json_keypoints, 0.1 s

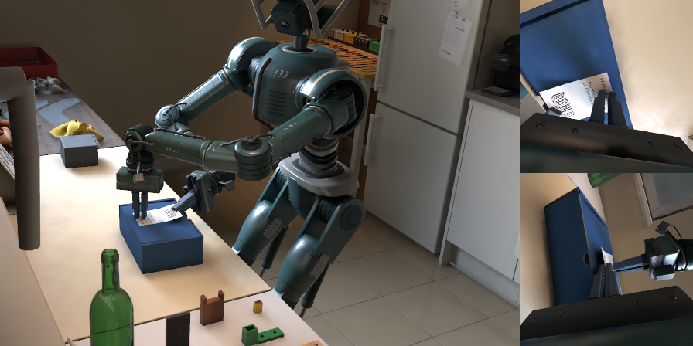R 428 84 852, 88 43 -19, 22 -1 98, 0. L 528 80 854, 0 0 -100, 83 -56 0, 7. Base. Camera 1021 1513 1602, -47 -80 -38, -87 48 6
{"right": {"points": [321.8, 32.8, 875.3, 425.5, 84.6, 842.6, 429.8, 84.4, 862.2]}, "left": {"points": [528.3, 80.4, 974.5, 539.5, 72.6, 854.5, 516.8, 87.7, 854.5]}, "base": [0.0, 0.0, 0.000]}

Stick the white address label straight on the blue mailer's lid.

{"right": {"points": [321.7, 32.6, 875.9, 425.4, 84.4, 843.3, 429.7, 84.2, 862.8]}, "left": {"points": [528.5, 81.1, 968.9, 540.4, 72.8, 849.0, 516.7, 88.7, 848.9]}}
